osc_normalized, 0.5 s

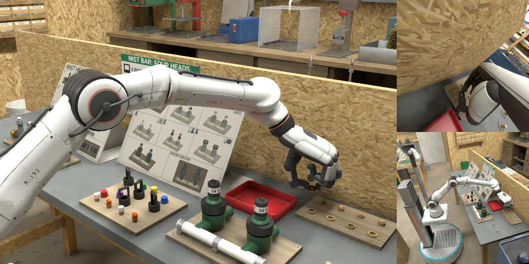R 850 -164 59, 4 -4 -100, 66 -75 6, 4, tips 24 48 154, 25 84 156, 9 62 97, -14 58 86, -30 57 78. Base. Camera 7 -723 581, 59 73 -35, 77 -63 0

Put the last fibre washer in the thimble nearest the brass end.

[-0.558, 0.392, 0.291, 0.005, -0.003, 0.324, 0.98, 0.000, 0.000, 0.000, 0.000, 0.000, 0.000, 0.000, 0.000, 0.000, 0.000, 0.000, 0.000, 0.000, 0.000, 0.000, 0.000, 0.000, 0.000]
